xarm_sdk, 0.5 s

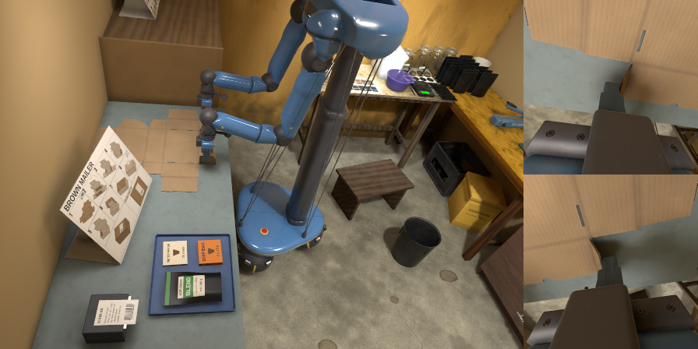R 472 -93 868, 1 -1 -100, 9 -100 1, 0. L 447 219 869, 0 0 -100, 8 -100 0, 0. Base. Camera 418 1444 1983, -14 -71 -69, -99 4 16
right.set_servo_cartesian([472.0, -93.1, 867.6, 179.6, -0.3, 4.9])
right.set_gripper_position(0)
left.set_servo_cartesian([446.5, 218.9, 869.1, -179.8, 0.0, 4.8])
left.set_gripper_position(0)
base.move(0.0, 0.0, 0.0)

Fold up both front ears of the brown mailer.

right.set_servo_cartesian([467.0, -23.0, 853.9, 179.9, -0.1, 4.9])
left.set_servo_cartesian([453.3, 148.8, 855.0, -180.1, 0.1, 4.8])
base.move(0.1, 0.0, 0.0)
